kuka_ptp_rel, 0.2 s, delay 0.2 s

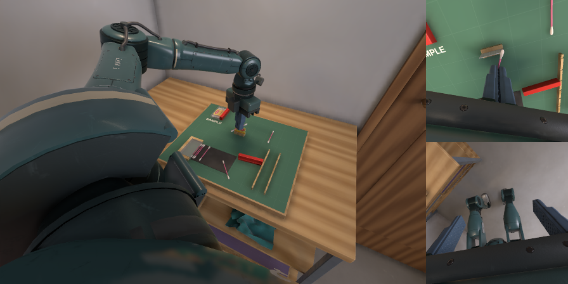R joints 108 36 -84 120 -69 96 -94, 338 -99 261, 0 0 -100, 0 -100 0, 110. L joints 104 75 -118 89 93 -75 15, 437 478 75, 0 1 -100, 3 -100 -1, 1. Torso joints 369. Base. Head 58 43. Camera 73 70 502, 39 62 -68, 85 -53 0

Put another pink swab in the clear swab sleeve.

L: PTP_REL {A1 -0.28, A2 8.43, A3 1.49, A4 9.69, A5 -3.78, A6 -2.11, A7 11.15}
L: GRIP(0.0)
